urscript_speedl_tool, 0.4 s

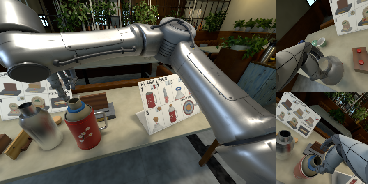R -267 215 328, 0 100 0, -25 0 97, 64, tips 12 11 134, 26 91 136, 7 91 135, -11 43 71. L -778 377 169, 0 100 -1, 79 -1 -61, 47, tips 13 -18 134, 26 -82 135, 7 -81 135, -11 -47 60. Base. Camera 521, 0 55 84, 100 0 0

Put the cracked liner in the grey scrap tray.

speedl(in_tool([0.000, 0.000, 0.000, 0.00, 0.00, 0.00]), a=5) # right
rq_move(97) # right
set_thumb([0.000, 0.000, 0.000]) # right
set_index([0.000, 0.000, 0.000]) # right
set_middle([0.000, 0.000, 0.000]) # right
set_ring([0.000, 0.000, 0.000]) # right
speedl(in_tool([-0.005, -0.004, 0.115, 0.00, 0.00, 0.16]), a=5) # left
rq_move(175) # left
set_thumb([0.000, 0.000, 0.000]) # left
set_index([0.000, 0.000, 0.000]) # left
set_middle([0.000, 0.000, 0.000]) # left
set_ring([0.000, 0.000, 0.000]) # left
set_base([0.000, 0.000, 0.000])
